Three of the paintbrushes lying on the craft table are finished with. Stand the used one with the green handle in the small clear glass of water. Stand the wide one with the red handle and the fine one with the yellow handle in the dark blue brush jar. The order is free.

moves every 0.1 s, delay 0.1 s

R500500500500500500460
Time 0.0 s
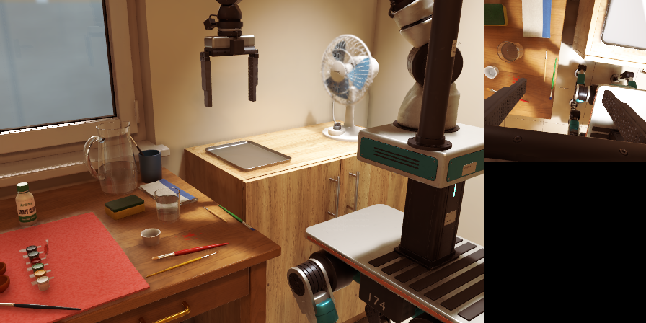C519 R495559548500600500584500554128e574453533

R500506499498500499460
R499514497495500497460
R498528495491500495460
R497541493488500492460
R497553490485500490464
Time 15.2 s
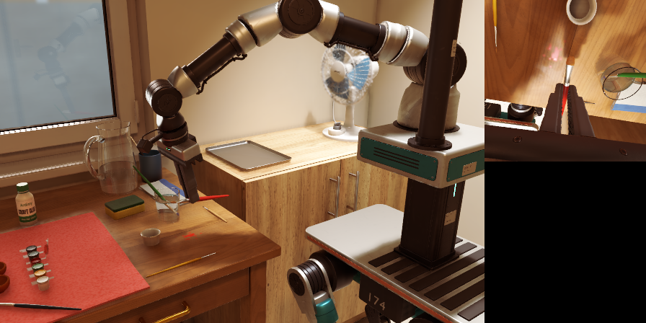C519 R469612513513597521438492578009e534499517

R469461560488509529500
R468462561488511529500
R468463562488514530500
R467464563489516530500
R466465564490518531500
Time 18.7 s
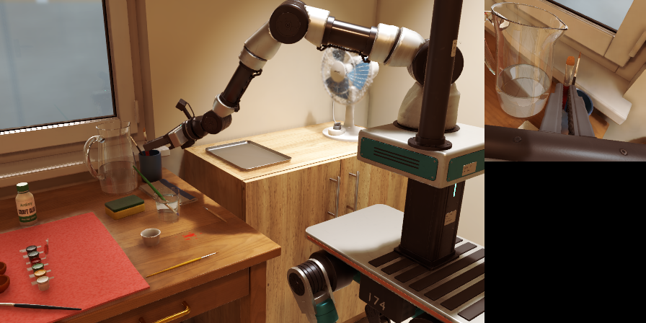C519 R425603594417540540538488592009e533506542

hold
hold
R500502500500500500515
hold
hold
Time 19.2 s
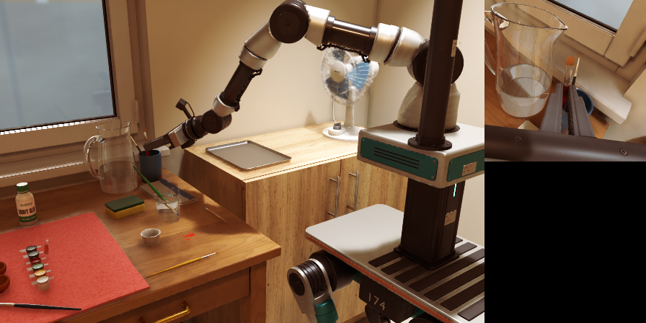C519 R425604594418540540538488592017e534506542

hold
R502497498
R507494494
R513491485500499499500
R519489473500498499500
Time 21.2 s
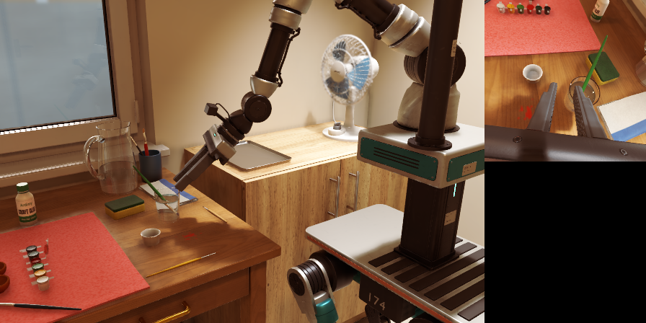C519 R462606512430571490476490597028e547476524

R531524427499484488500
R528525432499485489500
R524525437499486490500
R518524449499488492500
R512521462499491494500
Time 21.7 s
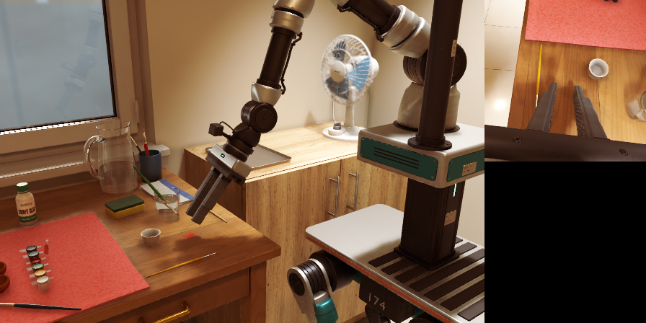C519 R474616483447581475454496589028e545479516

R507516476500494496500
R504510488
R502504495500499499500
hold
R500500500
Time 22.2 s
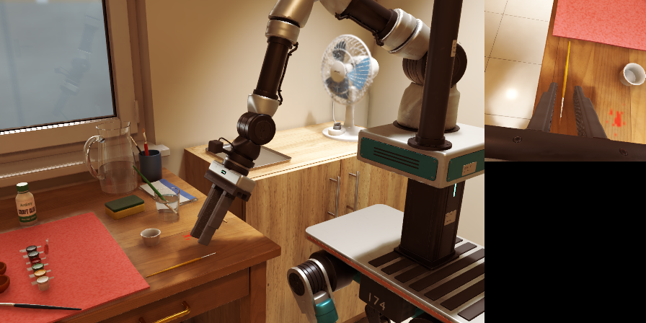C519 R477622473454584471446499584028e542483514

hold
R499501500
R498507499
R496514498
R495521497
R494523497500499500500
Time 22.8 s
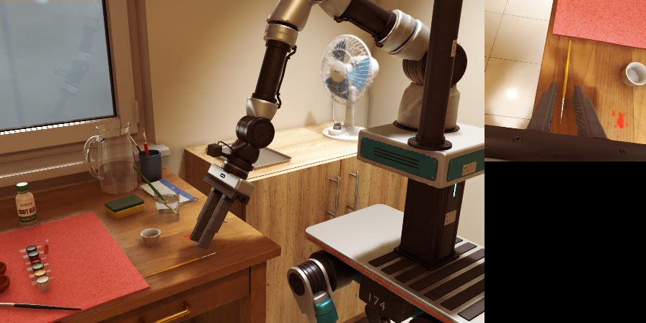C519 R477625472454584471446500584028e541485513

R495522497
R495517498
R497512499
R498507499
hold
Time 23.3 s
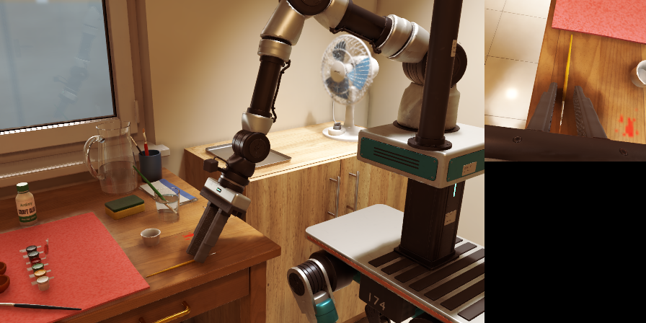C519 R475633471454584470446500584028e538492512

hold
hold
R500501500500500500472
hold
hold
hold
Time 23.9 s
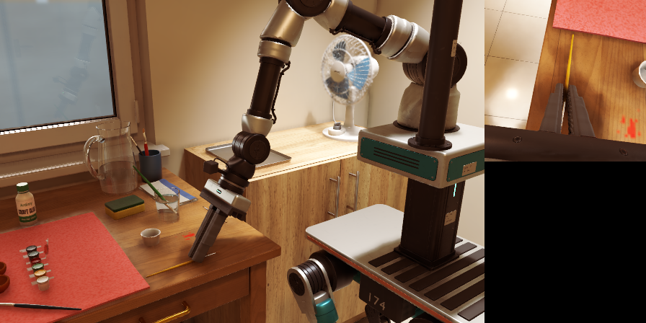C519 R475633471454584470445500584004e537493512

R499497501
R499490502
R499478508503498500500
R499466516507494501500
R498458530512488502500
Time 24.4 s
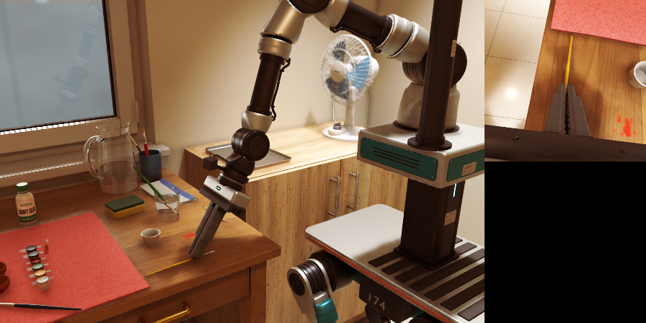C519 R474630472454584471445499584001e538491513

R496456542516484503500
R497468536513487502500
R498483520508493501500
hold
R500499501
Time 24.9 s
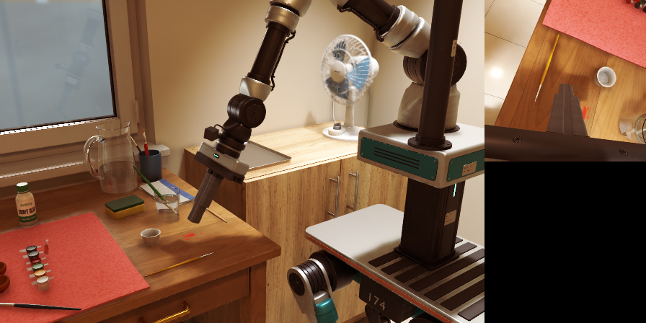C519 R473615484456587478433484572000e546478518

hold
R500500500500500500528
R501502496499501500500
R502504492497503500500
R504508485494506499500
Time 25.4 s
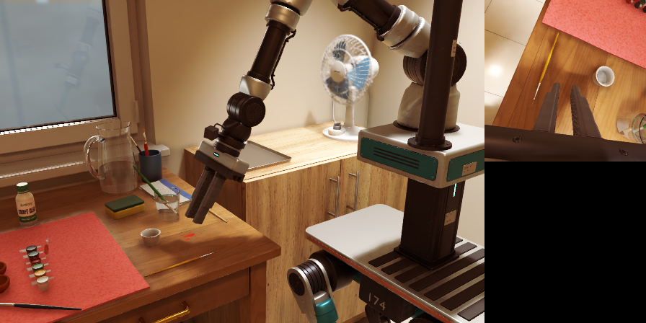C519 R473615484456587478433484572028e546477517

R505510481492508498500
R504512478490510498500
R503513477489511498500
R502512481490509498500
R501511485492507499500
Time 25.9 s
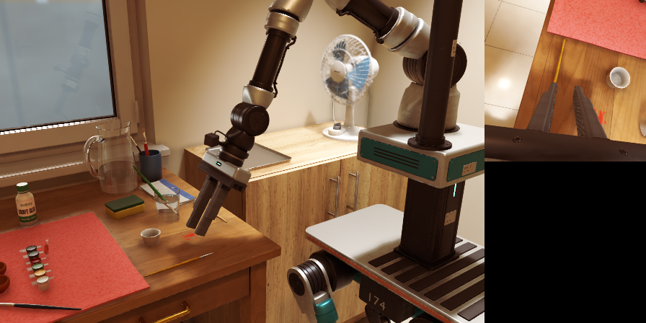C519 R475619477455585474441494580028e544481515

hold
R500504496
hold
hold
hold
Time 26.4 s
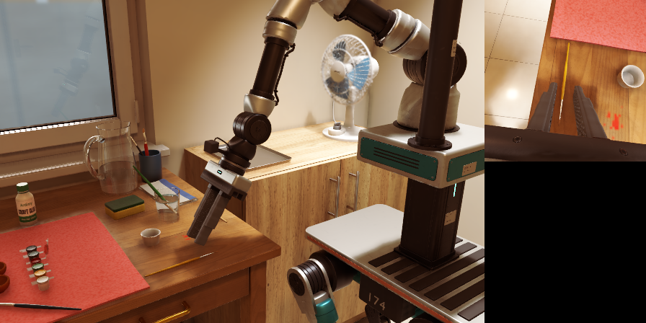C519 R475622473454584471446500584028e542484515

R498507499
R497515498
R496522497
R495523497500499500500
R496521497
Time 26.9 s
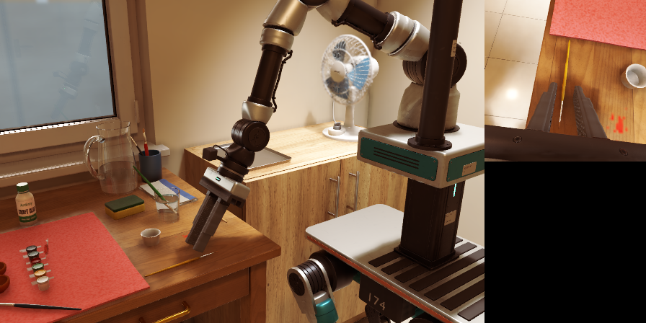C519 R474627472454584471446500584028e540488515

R497517497
R498512498
R498508499
hold
hold
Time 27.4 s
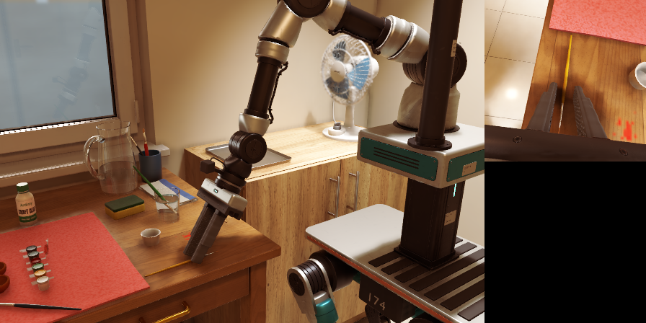C519 R473633471454584470445500584028e537494514

hold
R500502500500500500472
hold
hold
hold
R501497500
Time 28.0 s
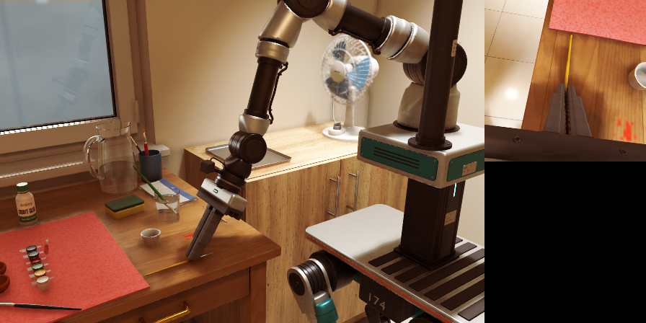C519 R473633471454584470445500584004e537494514

R501490501
R500478507502498500500
R499466517506494501500
R498458531512489502500
R497454546517485503500
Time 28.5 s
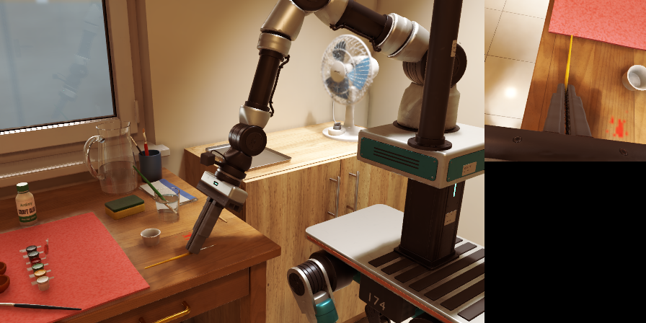C519 R473627473455584471443498582004e539489515

R496454558521482503500
R495456566523480503500
R494460571525479504500
R493464574525479504500
R492467575525479504500
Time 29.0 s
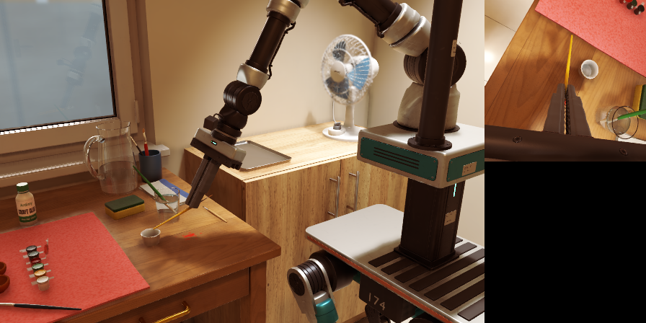C519 R471609497456588484425474561004e549473522

R490468577525480504500
R489470577526480503500
R487471577526480503500
R485473577526480503500
R483474579526481503500
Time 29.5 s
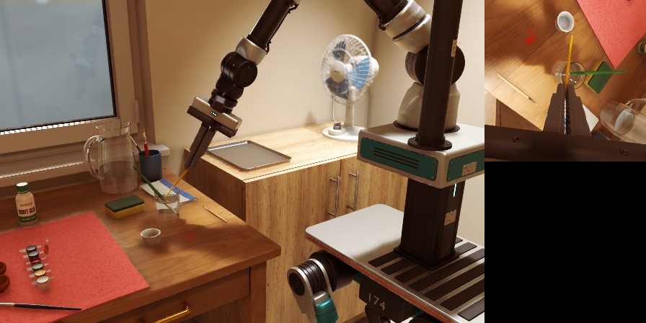C519 R467595528453588503414453522004e557465530

R481475577526481503500
R479476577527481503500
R477477577527481503500
R474479576527481502500
R470480575527481501500
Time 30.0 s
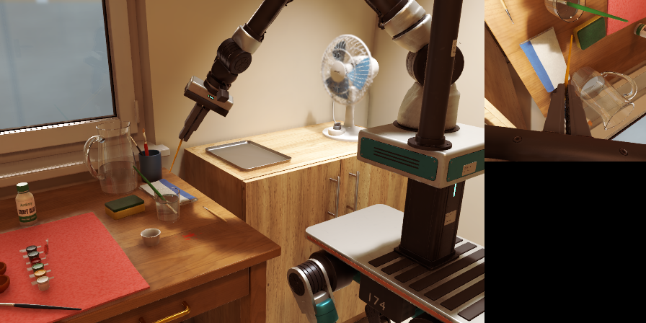C519 R459585561446581521416449479004e558465534

R466481574527482501500
R462484572527482500500
R457486568528481500500
R454489562527481499500
R452493552525482499500
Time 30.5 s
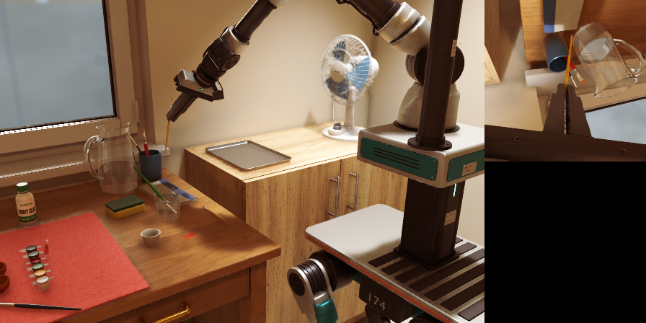C519 R445578592438570535428465440003e550473535

R456497539521485499500
R465503527516489500500
R475504514511493500500
R486503506
hold
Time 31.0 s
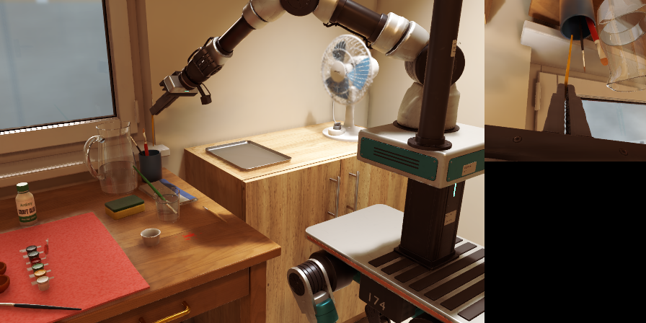C519 R429578608431561540442487420003e539490535

hold
hold
hold
R500509500
R500519500
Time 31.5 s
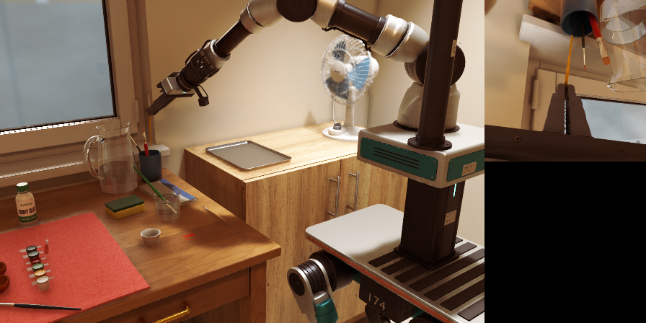C519 R427578608430559540443488419004e538492534

R500532500
R499541500
R499546500
R499546499
R500540500
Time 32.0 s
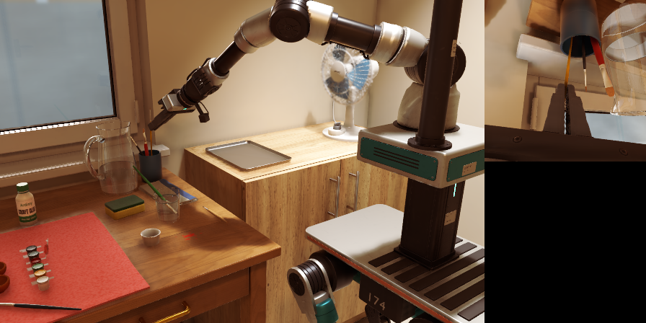C519 R427593608431560540443488419003e533503530

R500533500
R500524500
R500516499
R500509499
hold
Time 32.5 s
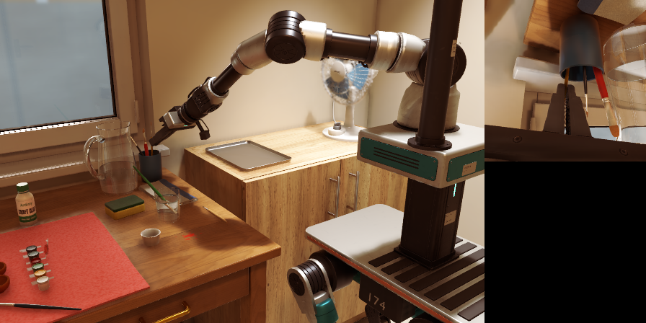C519 R427605608430559540443488419004e530515527

hold
hold
hold
R501501500500500500521
hold
hold
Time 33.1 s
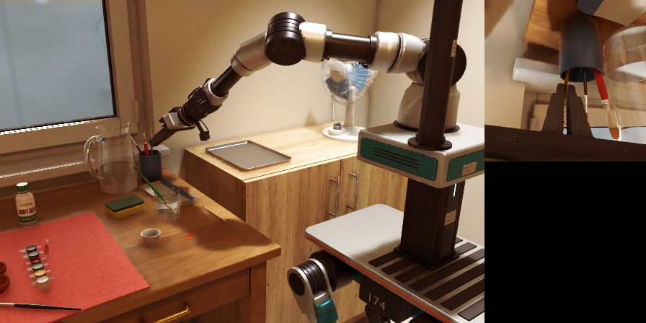C519 R427605608430559540443488419016e529516526

hold
R500499500
R503496499
R506491497
R511481494
R514471491
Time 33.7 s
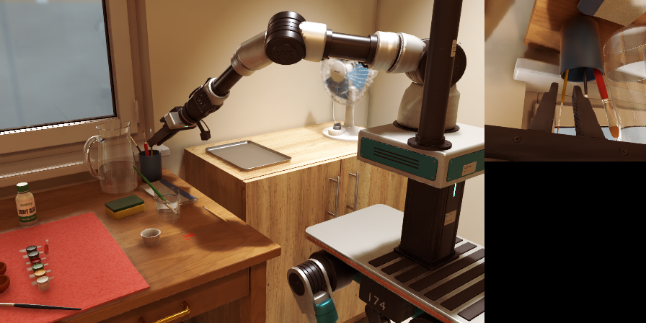C519 R428604608430559540443488419024e530515525

R517460490
R518453489500500500526
R517447490
R516445491500500500540
R513448493499500499540
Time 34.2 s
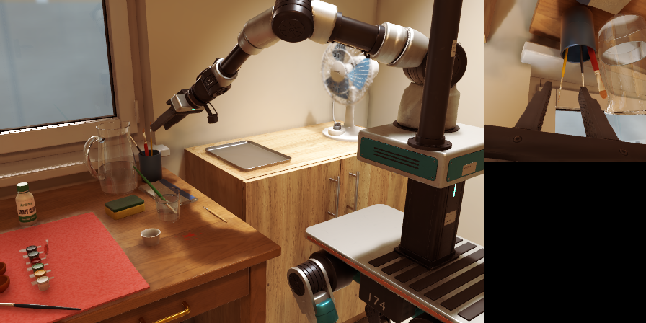C519 R435588604430559540443488419051e534500518

R511454494499500499540
R508464496499500499538
R506473497500500500500
R503484498
hold
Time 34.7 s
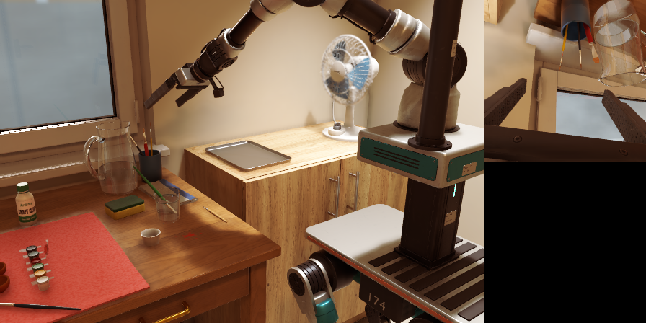C519 R439570601430559540443488419128e543482520

hold
hold
hold
R500500500
hold
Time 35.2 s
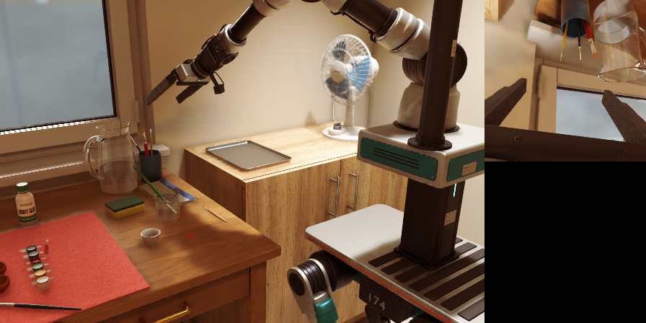C519 R439568601430559540443488419128e544480520

hold
hold
hold
hold
hold
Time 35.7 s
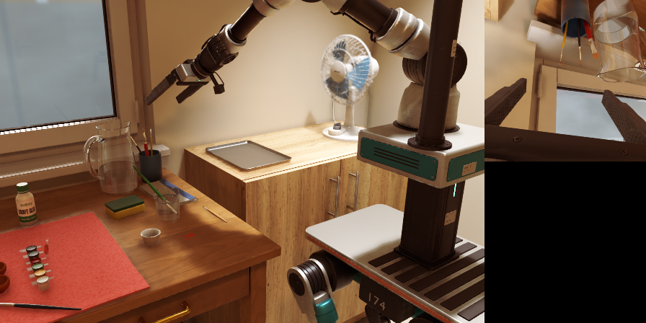C519 R439568601430559540443488419128e544480520

done
